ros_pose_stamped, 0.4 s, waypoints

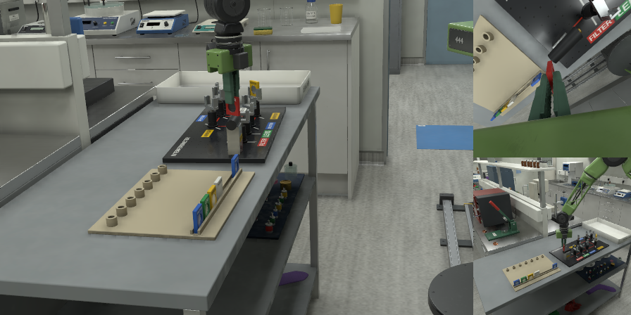R 888 52 152, 0 0 -100, -86 -51 0, 7. Base. Camera 1320 1566 546, -26 -91 -32, -95 29 -6
pose: {position: {x: 0.8885, y: 0.0520, z: 0.1520}, orientation: {x: -0.870, y: 0.494, z: -0.001, w: 0.000}}
gripper: {position: 0.0065}
base: {forward: 0.0000, left: 0.0000, turn_left: 0.000}

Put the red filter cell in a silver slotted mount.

pose: {position: {x: 0.8476, y: -0.0411, z: 0.1494}, orientation: {x: -0.954, y: 0.299, z: -0.001, w: -0.001}}
gripper: {position: 0.0000}
